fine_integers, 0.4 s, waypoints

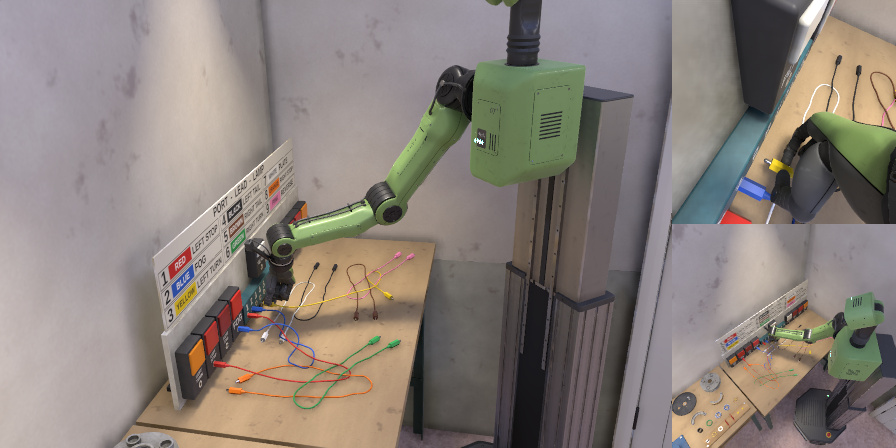R 523 -382 42, 40 18 -90, -57 -72 -40, 1, tips 19 35 106, 20 57 108, 7 45 63, -10 44 55. Base. Camera 927 1008 877, -37 -84 -39, -91 42 -4
52253,-38202,4205,-26118,9734,-4657,77,1908,3534,10575,2012,5701,10840,663,4521,6260,-1007,4391,5477,0,0,0

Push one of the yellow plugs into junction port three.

53316,-39069,4211,-26263,9328,-4525,0,1999,4459,10089,2073,4781,10254,665,4519,6270,-1005,4395,5469,1,0,0
